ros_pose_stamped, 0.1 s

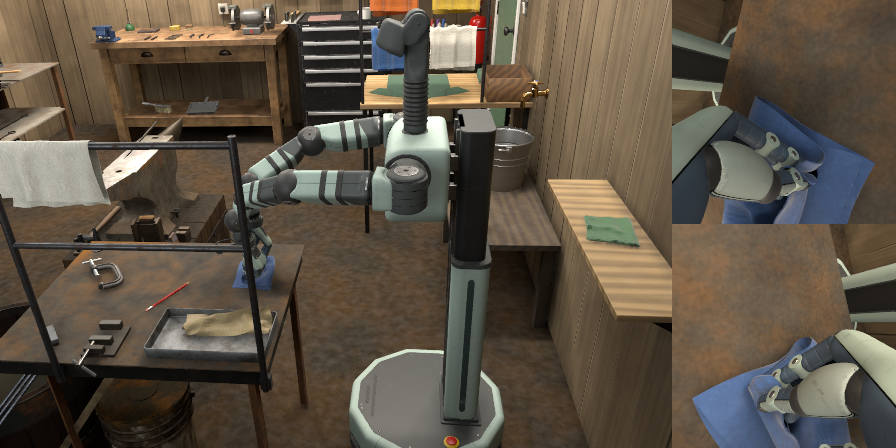R 558 -59 748, 41 30 -86, -85 -21 -48, 0, tips 13 33 106, 19 45 106, 4 44 107, -10 38 102. L 552 38 749, 42 -28 -86, 86 -19 48, 0, tips 12 -32 105, 19 -41 105, 7 -41 106, -11 -38 103. Base. Camera 61 1487 1724, 13 -87 -47, -99 -12 -4
right_pose: {position: {x: 0.5582, y: -0.0593, z: 0.7481}, orientation: {x: -0.772, y: 0.578, z: -0.077, w: 0.253}}
right_gripper: {position: 0.0000}
right_thumb: {thumb_x: 0.0131, thumb_y: 0.0333, thumb_z: 0.1061}
right_index: {index_x: 0.0186, index_y: 0.0448, index_z: 0.1063}
right_middle: {middle_x: 0.0045, middle_y: 0.0439, middle_z: 0.1069}
right_ring: {ring_x: -0.0104, ring_y: 0.0380, ring_z: 0.1016}
left_pose: {position: {x: 0.5523, y: 0.0376, z: 0.7490}, orientation: {x: 0.766, y: 0.587, z: 0.084, w: 0.247}}
left_gripper: {position: 0.0000}
left_thumb: {thumb_x: 0.0119, thumb_y: -0.0319, thumb_z: 0.1055}
left_index: {index_x: 0.0186, index_y: -0.0414, index_z: 0.1053}
left_middle: {middle_x: 0.0066, middle_y: -0.0411, middle_z: 0.1057}
left_ring: {ring_x: -0.0109, ring_y: -0.0381, ring_z: 0.1025}
base: {forward: 0.0000, left: 0.0000, turn_left: 0.000}

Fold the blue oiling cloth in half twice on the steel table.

right_pose: {position: {x: 0.5589, y: -0.0594, z: 0.7481}, orientation: {x: -0.772, y: 0.578, z: -0.077, w: 0.252}}
right_thumb: {thumb_x: 0.0161, thumb_y: 0.0653, thumb_z: 0.0911}
right_index: {index_x: 0.0155, index_y: 0.0258, index_z: 0.0973}
right_middle: {middle_x: 0.0041, middle_y: 0.0328, middle_z: 0.1011}
right_ring: {ring_x: -0.0104, ring_y: 0.0385, ring_z: 0.1022}
left_pose: {position: {x: 0.5524, y: 0.0378, z: 0.7490}, orientation: {x: 0.766, y: 0.587, z: 0.084, w: 0.246}}
left_thumb: {thumb_x: 0.0159, thumb_y: -0.0619, thumb_z: 0.0905}
left_index: {index_x: 0.0156, index_y: -0.0264, index_z: 0.0973}
left_middle: {middle_x: 0.0039, middle_y: -0.0315, middle_z: 0.1002}
left_ring: {ring_x: -0.0108, ring_y: -0.0385, ring_z: 0.1025}
base: {forward: 0.0000, left: -0.0001, turn_left: 0.000}
